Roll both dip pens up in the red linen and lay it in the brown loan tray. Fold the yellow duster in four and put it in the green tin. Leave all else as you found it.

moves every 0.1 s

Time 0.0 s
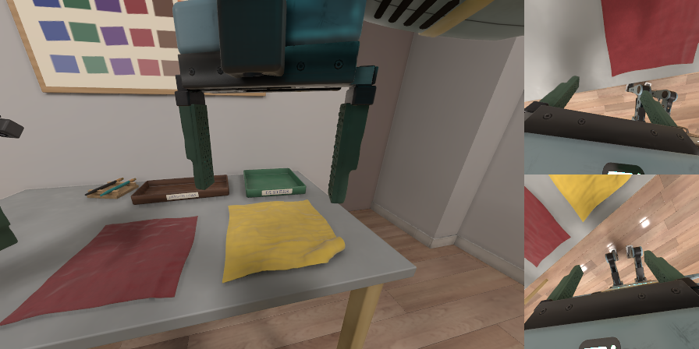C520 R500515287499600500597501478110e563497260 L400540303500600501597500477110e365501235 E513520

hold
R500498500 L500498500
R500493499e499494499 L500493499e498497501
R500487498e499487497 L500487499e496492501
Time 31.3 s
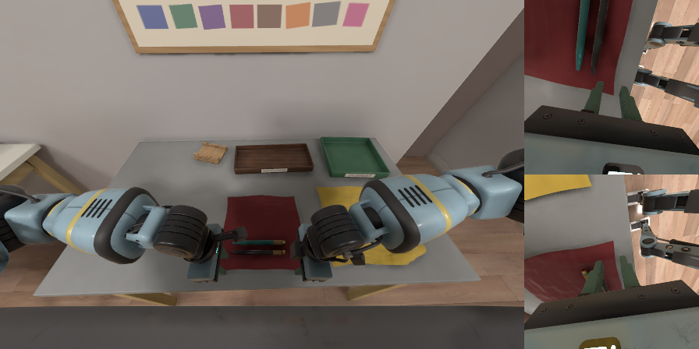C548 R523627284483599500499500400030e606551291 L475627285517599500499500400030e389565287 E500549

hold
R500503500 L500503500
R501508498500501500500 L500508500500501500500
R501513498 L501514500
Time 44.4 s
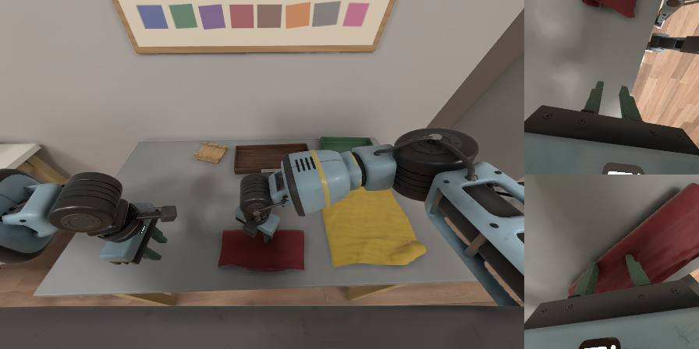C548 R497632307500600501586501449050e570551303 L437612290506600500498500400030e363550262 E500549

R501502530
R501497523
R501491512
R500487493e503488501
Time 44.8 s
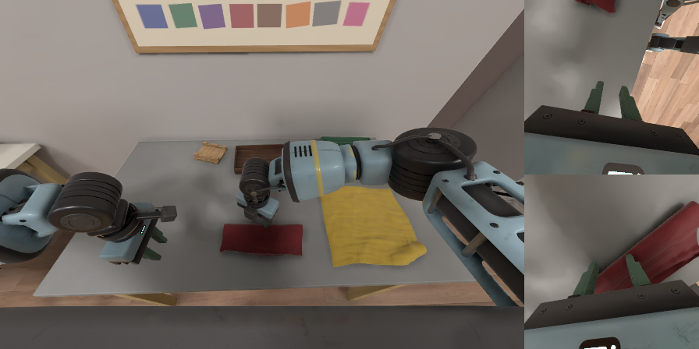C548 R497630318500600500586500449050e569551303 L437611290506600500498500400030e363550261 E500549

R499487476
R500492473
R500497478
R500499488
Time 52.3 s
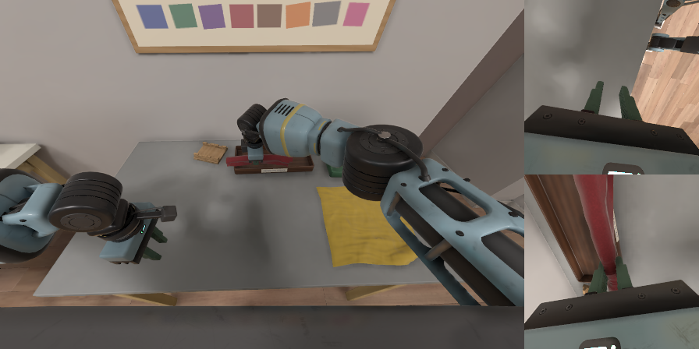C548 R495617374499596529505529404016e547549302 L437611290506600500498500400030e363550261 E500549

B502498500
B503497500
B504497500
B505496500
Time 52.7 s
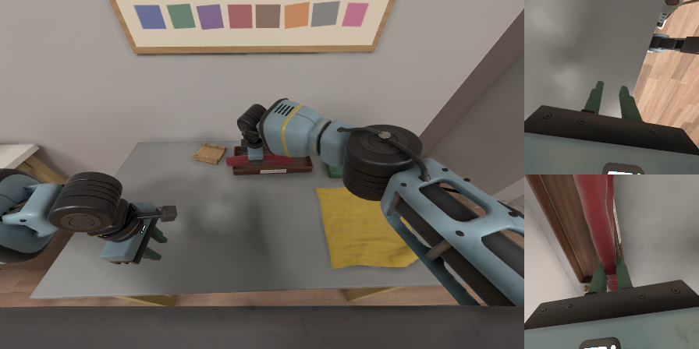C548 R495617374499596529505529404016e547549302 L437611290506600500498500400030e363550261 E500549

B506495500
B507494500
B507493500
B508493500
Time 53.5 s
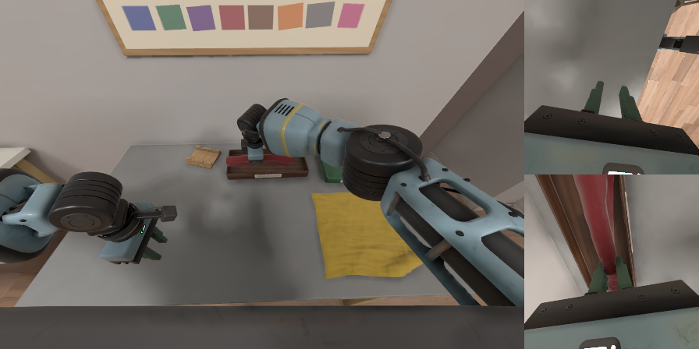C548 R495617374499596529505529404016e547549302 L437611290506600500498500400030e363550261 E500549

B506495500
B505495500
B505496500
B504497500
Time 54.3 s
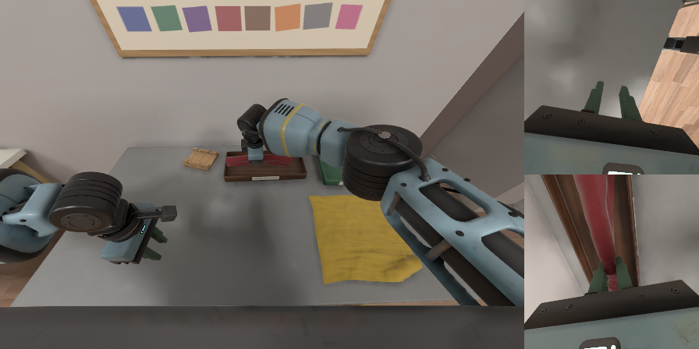C548 R495616374499596529505529404016e547549302 L437611290506600500498500400030e363550262 E500549

B503497500
B504496500
B505495500
B506495500
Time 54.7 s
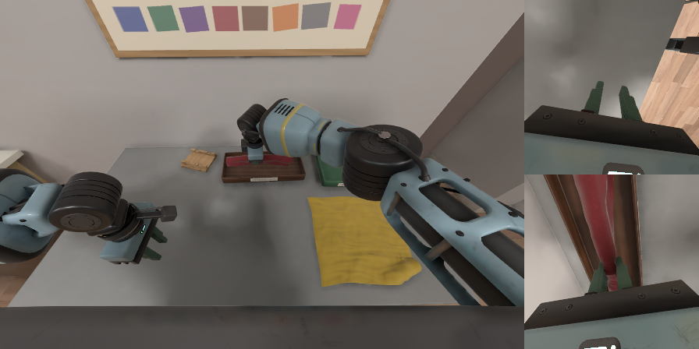C548 R495617374499596529505529404016e547549301 L437611290506600500498500400030e362550261 E500549

B507494500
B508494500
B508493500
B508493500
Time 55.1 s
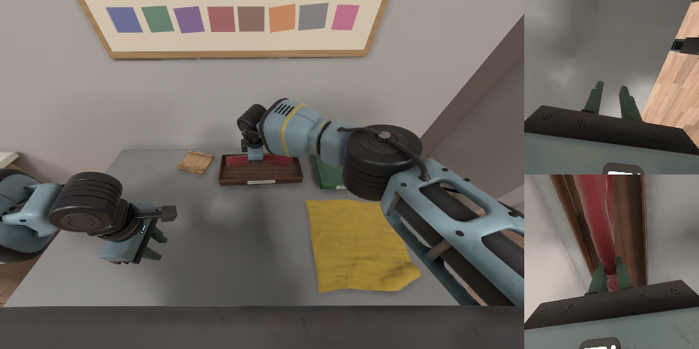C548 R495617374499596529505529404016e547549301 L437612290506600500498500400030e362550261 E500549

B507493500
B507494500
B506495500
B506495500
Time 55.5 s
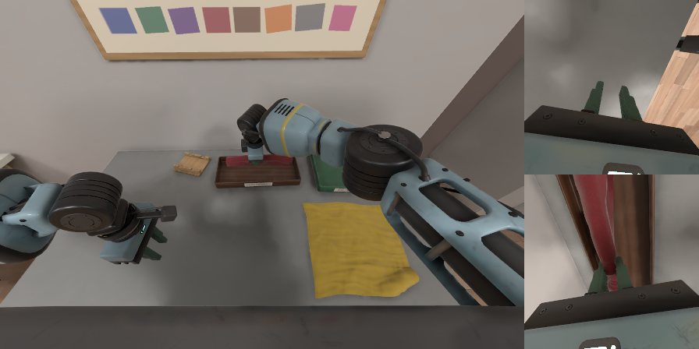C548 R495617374499596529505529404016e547549301 L437611290506600500498500400030e363550261 E500549

B505496500
B504497500
B502498500
hold
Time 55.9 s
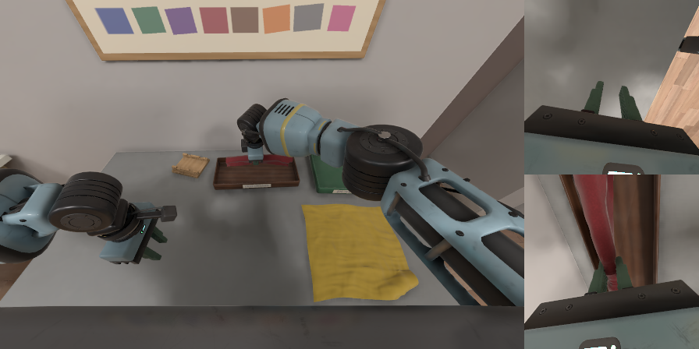C548 R495617373499596529505529404016e547549302 L437612290506600500498500400030e363550261 E500549

hold
hold
hold
R500501500
R500507500
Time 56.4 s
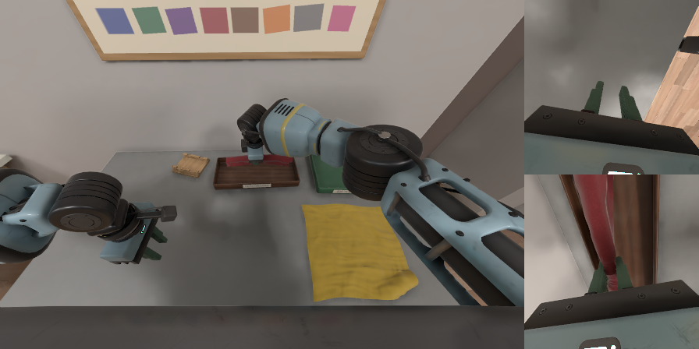C548 R495617374499596529505529404016e547549302 L437611290506600500498500400030e363550261 E500549

R500514500
R500522498
R500526495
R501523491501500500500
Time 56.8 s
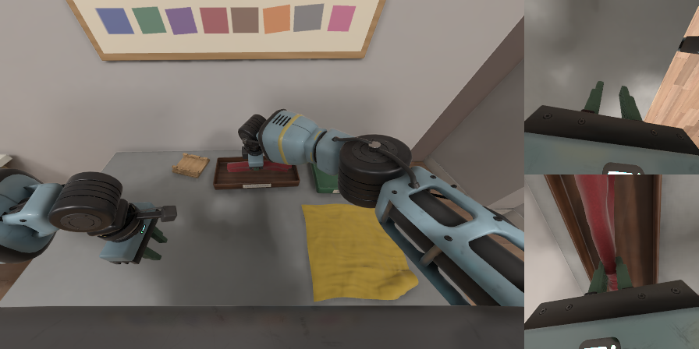C548 R495624373499596529505529404016e546554301 L437612290506600500498500400030e363550261 E500549

R501518488
R501511490
R501507493
R500503497
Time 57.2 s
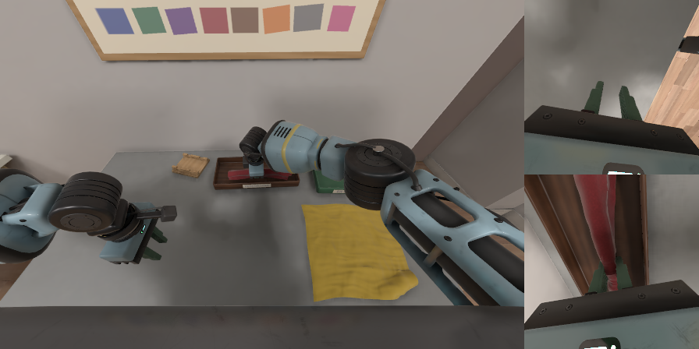C548 R495631369499595530504530405016e549556301 L437611290506600500498500400030e363550261 E500549

R500501499
hold
hold
hold
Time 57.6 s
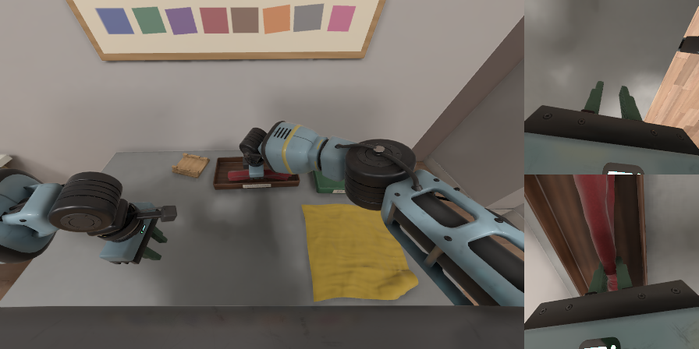C548 R495631368499596530504530405016e550556301 L437611290506600500498500400030e363550261 E500549

hold
R500499500500500500527
R500498499
R500493498
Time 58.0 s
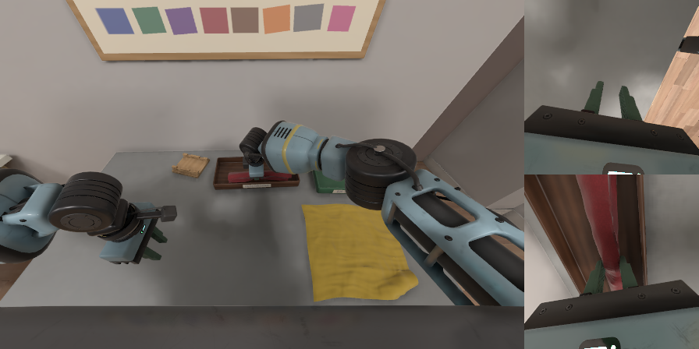C548 R495631368499596530504530405026e550556301 L437611290506600500498500400030e363550261 E500549

R501487495
R505477490499500500500 L502500500
R510472483498500500500 L505500499
R521474473496501501500 L514500499
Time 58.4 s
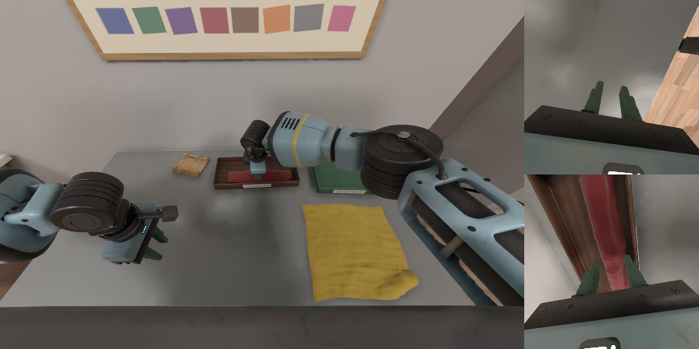C548 R498622364499596529504529404043e558549303 L438612290506600500498500400030e363550262 E500549

R532482463494501501500 L524500498
R541490456493501501500 L533500498
R544496453492502502487 L538500498
R546500451491502501500 L539500497
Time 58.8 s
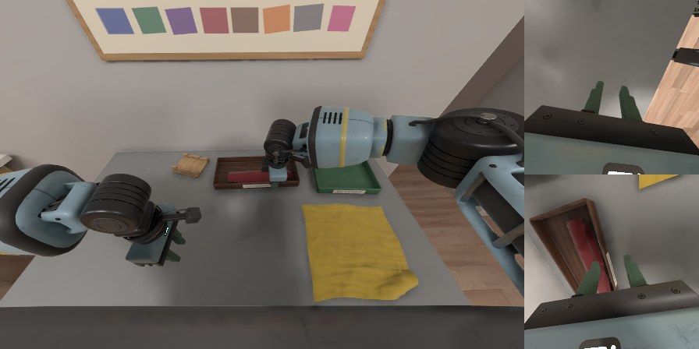C548 R511616348497598522503522402043e581542301 L449612289506600500498500400030e372553275 E500549

R545501451491502501500e552493484 L539502497e533505535
R545501450491501501500e551494480 L539507497e535508532
R545502451491501501500e549497477 L539513497
R542509455492502501500e544502476 L539519497
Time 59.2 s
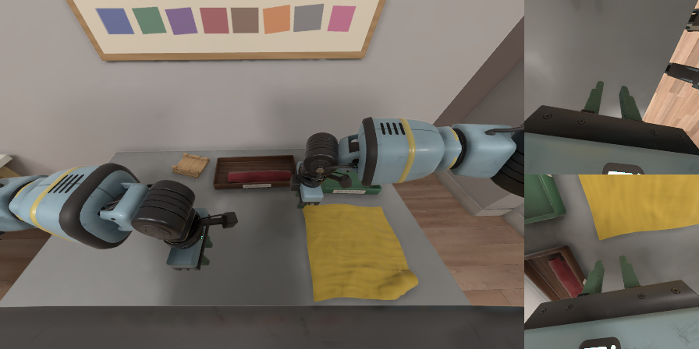C548 R532616324495600509500509400030e604540292 L468615287506600500498500400030e388558289 E500549

R537515460492502501500 L538522497
R526516471494501501500 L538523497
R515514483496500500500 L536522498
R506508493498500500500 L528517498
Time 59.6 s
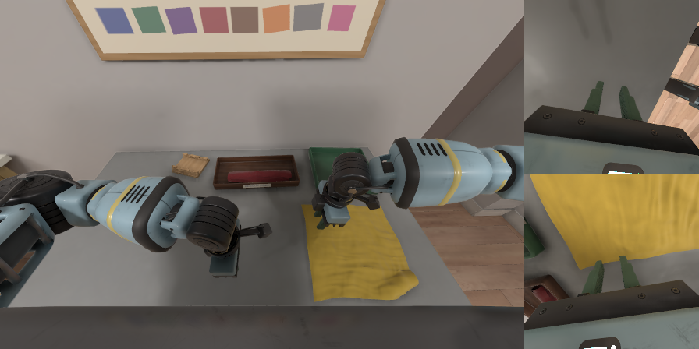C548 R543622312494600501498501400030e615542285 L485624286505600500498500400030e405566296 E500549

R502503498 L519511499
R500500500 L509505499
L503502499
hold
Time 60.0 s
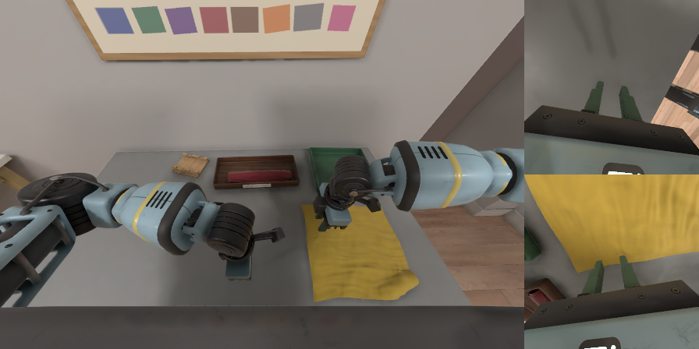C548 R544623311494600500498500400030e615543284 L490627285506600500498500400030e411569297 E500549

hold
R500500500
B499497500
B497492499
B495486499
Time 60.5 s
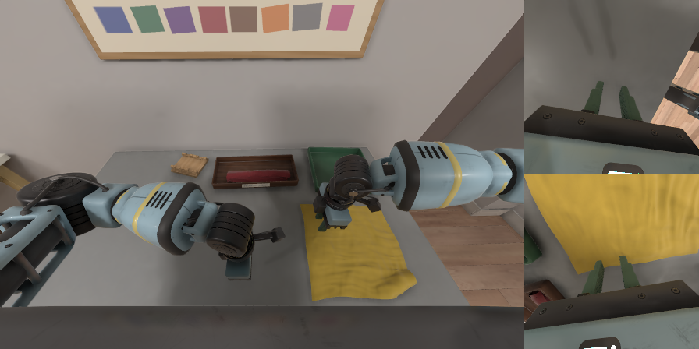C548 R544623311494600500498500400030e615543284 L490627285506600500498500400030e411569297 E500549

B493481498
L501500500 B492476498
B490472497
B489469497
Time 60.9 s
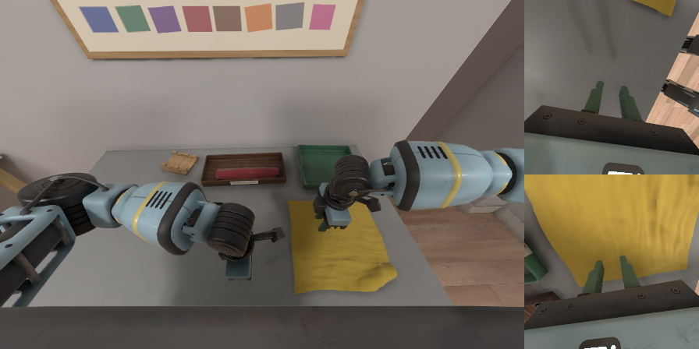C548 R544623311494600500498500400030e616543284 L490627285506600500498500400030e411569297 E500549

B488466497
B488465497
B488464497
B488464496
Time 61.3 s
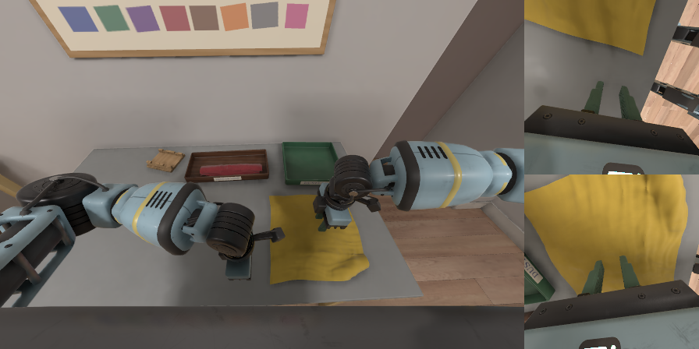C548 R544623311494600500498500400030e613543285 L490627285506600500498500400030e409569297 E500549

B488465496
B488468497
B490472498
B491475498
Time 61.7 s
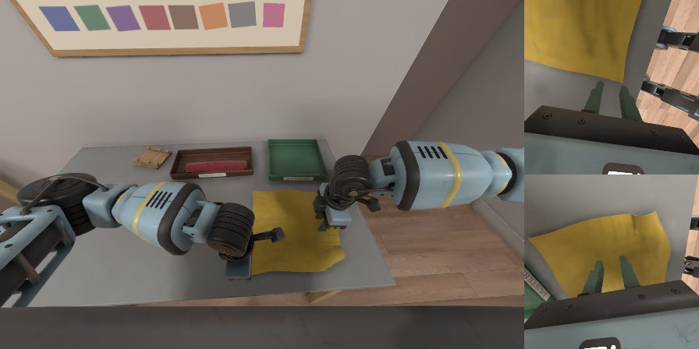C548 R544623311494600500498500400030e614543285 L490627285506600500498500400030e409569298 E500549

B493479498
B495484498
B497490499
B498495500
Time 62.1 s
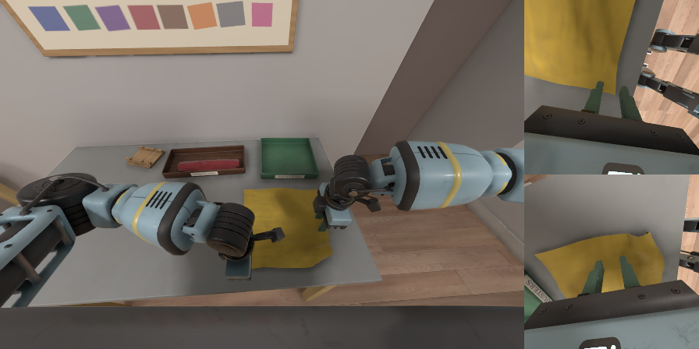C548 R544623311494600500498500400030e615543284 L490627285505600500498500400030e410569297 E500549

hold
hold
hold
hold
hold
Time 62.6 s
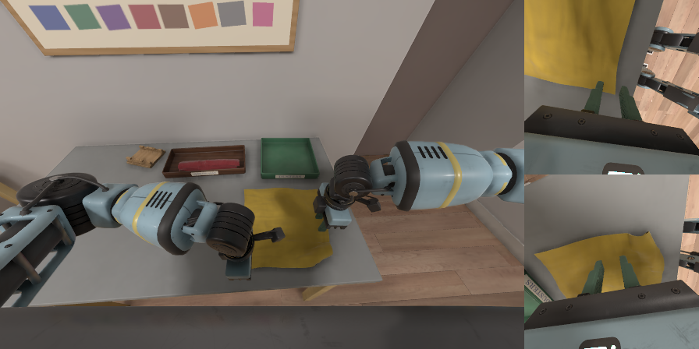C548 R544623311494600500498500400030e615543284 L490627285506600500498500400030e411569297 E500549

R500506500
R500513500
R500519499
R500521499
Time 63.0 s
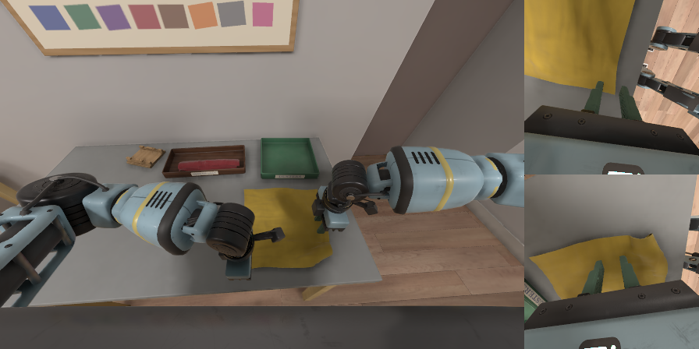C548 R544628311494600500498500400030e615546285 L490627285506600500498500400030e411569297 E500549

R500518500
R500513500
R500508500
R500504500
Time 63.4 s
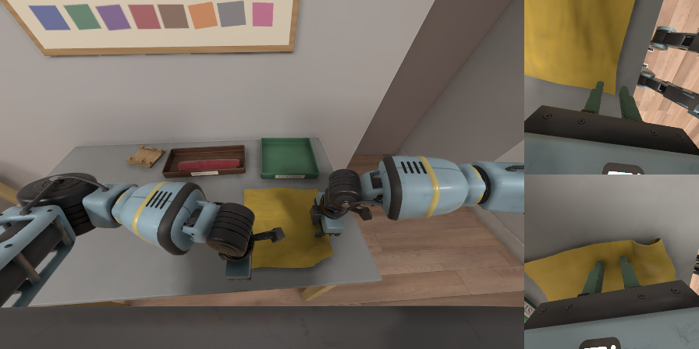C548 R544633311494600500498500400030e614549285 L490627285506600500498500400030e411569297 E500549

R500502500
R500502501
R498502505
R494502511
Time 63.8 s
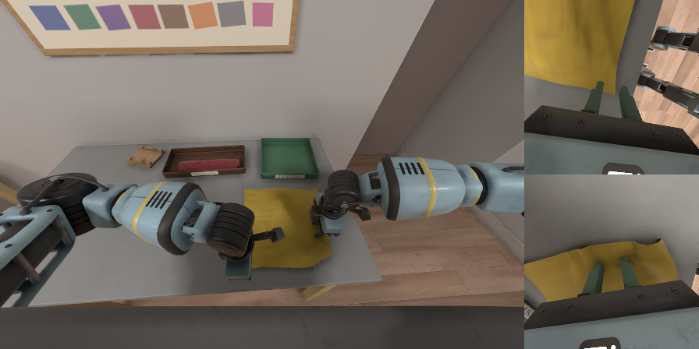C548 R544635312494600500498500400030e613550286 L490627285506600500498500400030e411569297 E500549

R491502516
R489502518
R489501518
R491501517
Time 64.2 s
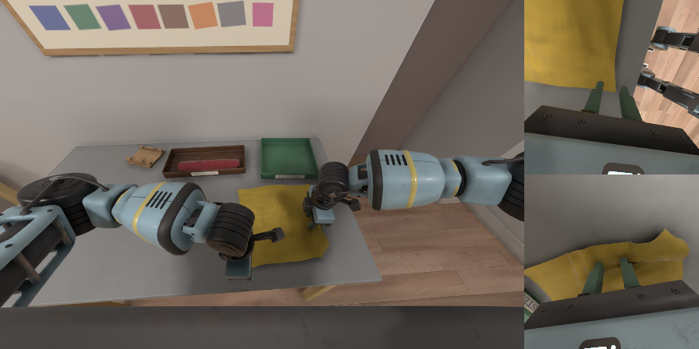C548 R540635319494600500498500400030e608550289 L490627285506600500498500400030e411569297 E500549

R494501511
R497501504
hold
hold
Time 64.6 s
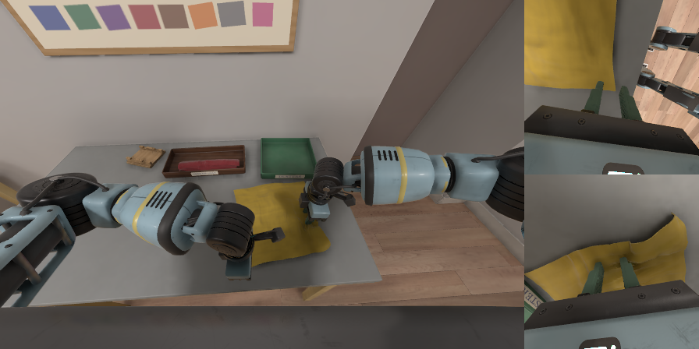C548 R538635322494600500498500400030e606551291 L490627285506600500498500400030e411569297 E500549

R500496500 L500501500500499500500
R501490498500499500500 L500501500500497500500
R503483490500497500500 L501502500500495499500
R506481479500495501500 L501502501500494499500
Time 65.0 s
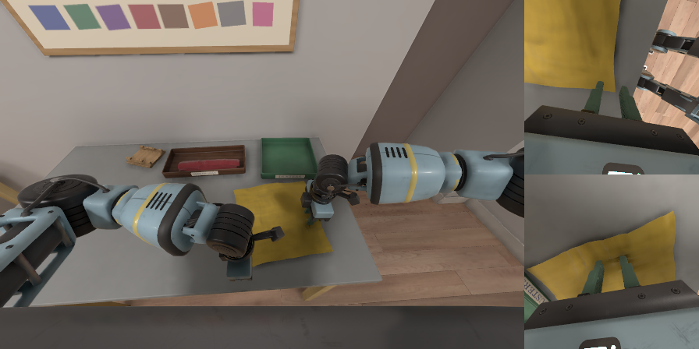C548 R539629319494600500501500400030e608549290 L490628285506600500503500400030e411570296 E500549

R510485469500492501500 L501503501500493499500
R512492462499490501500 L502503501501493499500
R512498460499491501500e521497484 L502503500501493499500
R511502463499493501500e519498485 L501503500500493499500
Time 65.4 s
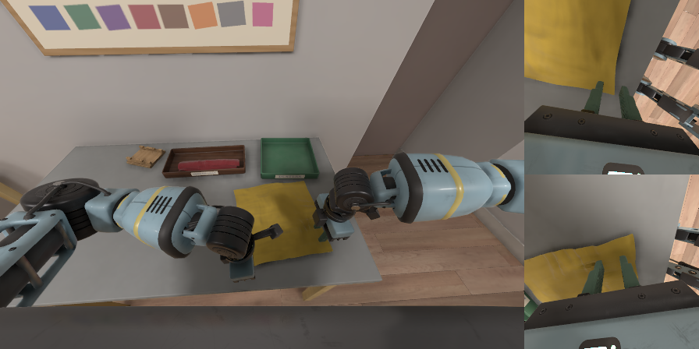C548 R543627303492600499514500401030e617546283 L491629285508600501514500401030e410571296 E500549

R508504471499495501500e513500489 L500502501500495499500
R505504481500496501500 L500501501500497499500
R503502491500498500500
L500500500500499500500
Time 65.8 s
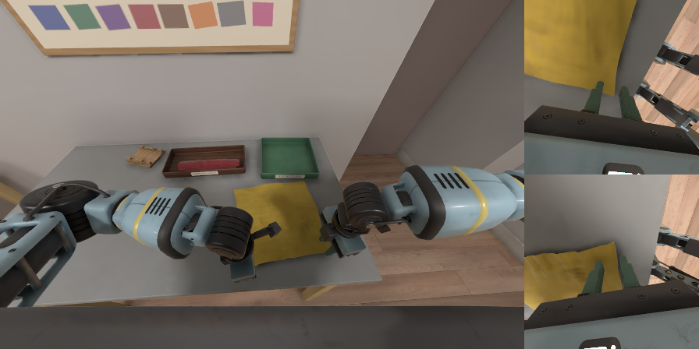C548 R546628296491600499518500402030e621546279 L491630286509600502518500402030e410572295 E500549

hold
hold
R501503499 L501503500500501500500
R504507497500502499500 L501507501500502501500
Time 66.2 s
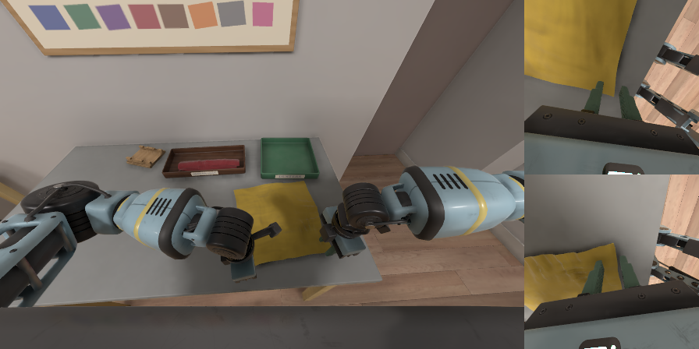C548 R546629295492600498518500402030e621547279 L491630286508600502518500402030e410572295 E500549

R506511497500503498500 L501510501500503502500
R505513497500503498500 L501512501
R502513498 L501512501500502501500
R500510499 L500509501
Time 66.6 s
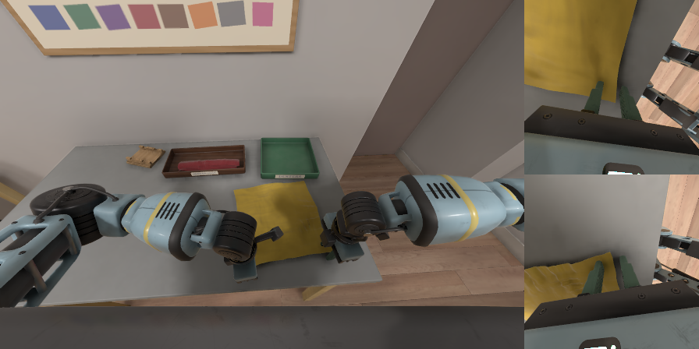C548 R547634294494600498515499401030e621549279 L491635286506600501514500401030e412574295 E500549

R500507501 L500506500
R500505500 L500504500
hold
L500504500499500500500
hold
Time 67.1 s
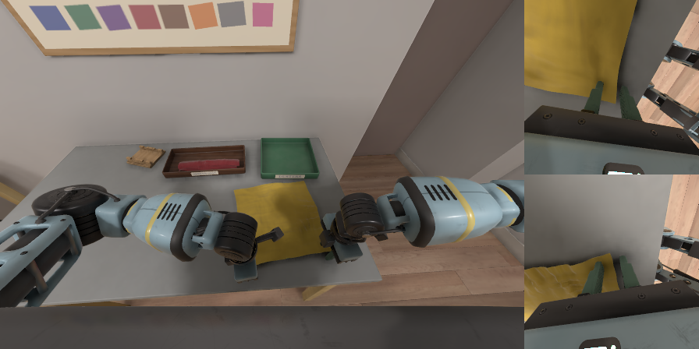C548 R547635295494600499515500401030e620550279 L491636286506600502514501401030e412575295 E500549

hold
R501503500499500500493 L500503500499500500493
R502503500 L501503500
R502503500499500500486 L501503500499500500489
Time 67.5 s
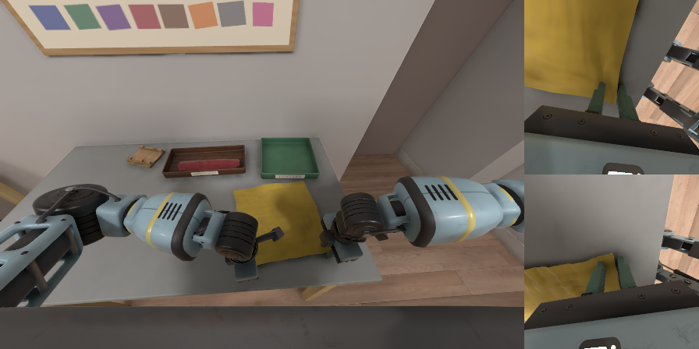C548 R548634295494600499515500401023e621550279 L492636286506600502514501401023e412575295 E500549

R502503499
R502503499499500500492 L501503499499500499492
R503503499 L502502499
L501503500499500500495
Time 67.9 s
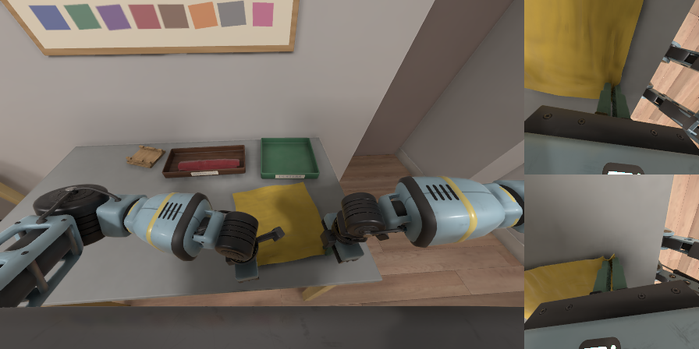C548 R548634295494600499515500401006e621550279 L492636286507600501514500401002e412575295 E500549

R503503500500500500495 L501503500
hold
hold
L500503500
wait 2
R502500497499502500500 L500499500500501501500
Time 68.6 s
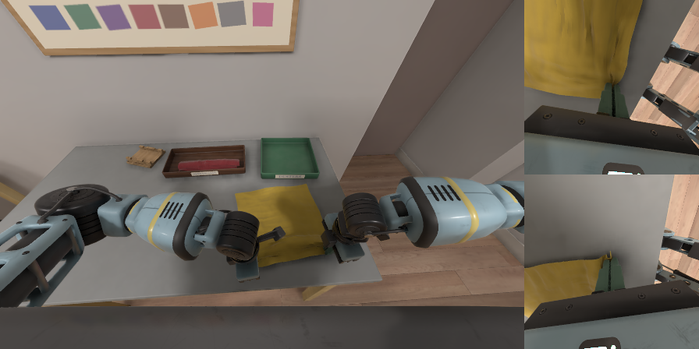C548 R548634295493600500515501401001e621550278 L493636286507600501514500401002e413575295 E500549

R503497492499504499500 L499496500500504501500
R503494486499508499500 L500494500500507500500
R502493481500510500500 L499493500500509500500
R501495482500509500500 L499495500500509501500
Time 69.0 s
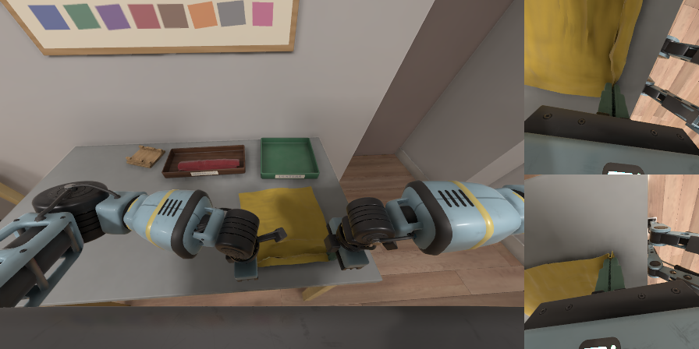C548 R549633290494600499507499400001e623550276 L493634286507600500507500400002e413573296 E500549

R501497487499507499500 L500497500500506501500
R501499494499504499500 L500499500500503500500
R501500498
hold
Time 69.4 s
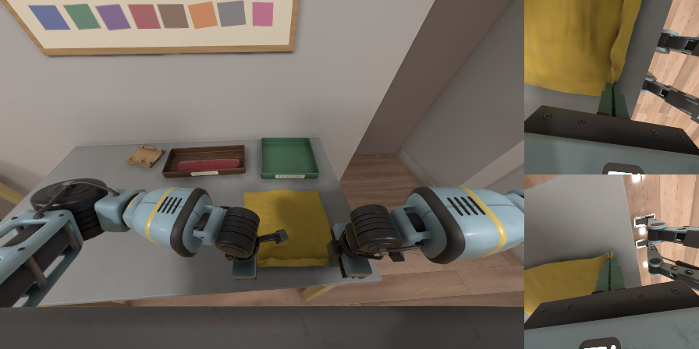C548 R549632285494600499498499400001e624551275 L493632286506600500499500400002e413572296 E500549

R500500500500500500500
R500500500
R500498501 L499498501
R500493501499500500500 L499494502499500501500
R500486505498500500500 L499486505498500501500
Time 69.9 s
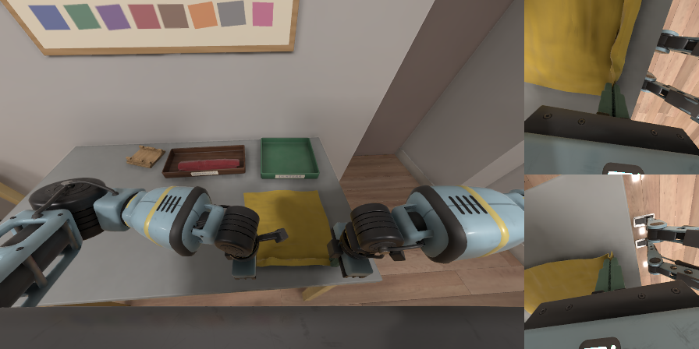C548 R549630286494600498498498400001e625550275 L493631287506600500499500400002e413572296 E500549

R500479511497500500500 L499478510496500500500
R500475519496500499500e496481506 L499475518495500500500
R499473528495499499500 L498474527495500500500
R498476535495499500500 L498477533495500500500
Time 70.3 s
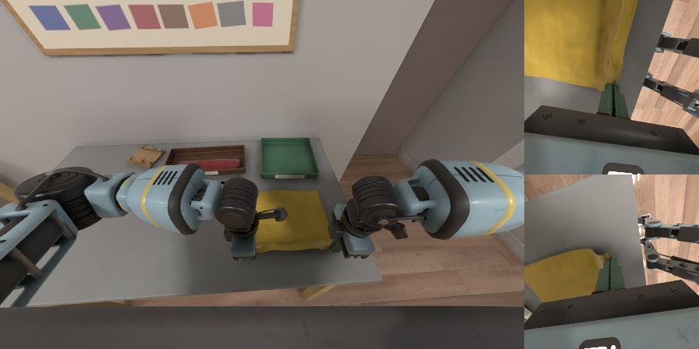C548 R549620294494600493499493400001e623543277 L492621294506600493499493400002e412565298 E500549

R498482540495500500500 L498481538495500500500
R498488542495500500500 L499487541496500501500
R498493543496500500500 L498492543496500501500e508489505
R498498543497499500500 L498497542496500500500e510492505
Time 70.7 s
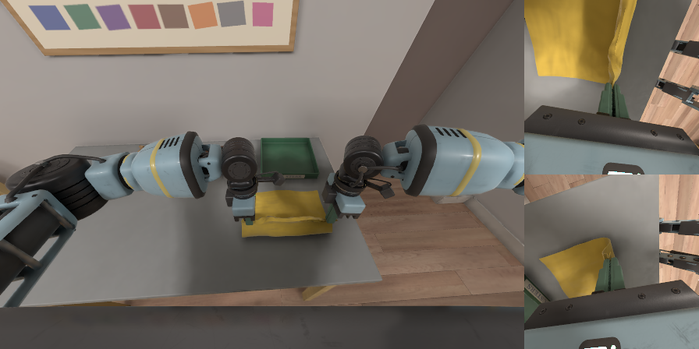C548 R548614309493599486499486401001e617541283 L492615309506599487499487401002e414560300 E500549

R498502544496499499500 L499502542496500499500e514496505
R498507544496500499500 L498508543496500500500
R498511543497500500500 L498511542496499500500
R499517539496500500500 L499517539496499500500
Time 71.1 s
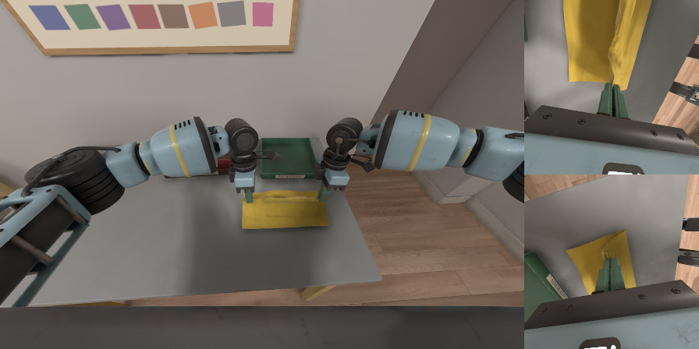C548 R547616331494598480500480402001e606544291 L491617330506598479500479402002e422560302 E500549

R499523536496500500500 L499523535496500500500
R499527530496500500500 L499528529496500500500
R500528523496500499500 L500529521496500500500
R500524514497500499500 L500525513497500501500
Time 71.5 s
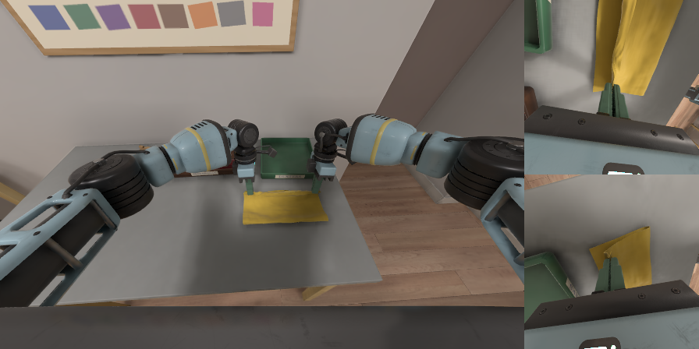C548 R547625342493596473500473404001e592552297 L491626342507596473500473404002e435564302 E500549

R500517507 L500518506498500501500
R500510503500500500500 L500510503
L500504501
L500502500500500500500
